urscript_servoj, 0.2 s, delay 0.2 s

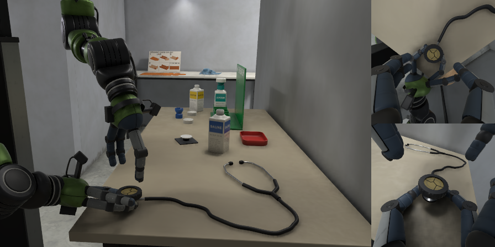R joints 1 -4 45 82 -67 -48, 419 -42 19, 77 59 -25, 64 -71 28, 75, tips 0 -29 145, 12 103 128, -12 23 147. L joints -39 -3 90 -8 -47 -168, 419 -39 94, 0 0 -100, 87 -50 0, 84, tips 0 51 146, 12 -50 147, -12 -50 147. Torso joints 811. Base. Camera 764 -541 344, -38 89 -25, 92 39 1
servoj([0.0186, -0.0638, 0.7884, 1.4314, -1.1778, -0.8458]) # right
rq_move(104) # right
set_thumb([0.000, -0.029, 0.145]) # right
set_index([0.012, 0.103, 0.128]) # right
set_middle([-0.012, 0.023, 0.147]) # right
servoj([-0.6813, -0.0542, 1.5646, -0.1388, -0.8234, -2.9237]) # left
rq_move(86) # left
set_thumb([0.000, 0.051, 0.146]) # left
set_index([0.012, -0.050, 0.147]) # left
set_middle([-0.012, -0.050, 0.147]) # left
set_torso([0.811])
set_base([0.000, 0.000, 0.0000])

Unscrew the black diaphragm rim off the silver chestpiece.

rq_move(157) # right
set_thumb([0.000, -0.018, 0.146]) # right
set_middle([-0.012, -0.002, 0.138]) # right
rq_move(85) # left
set_base([0.000, 0.000, 0.0002])
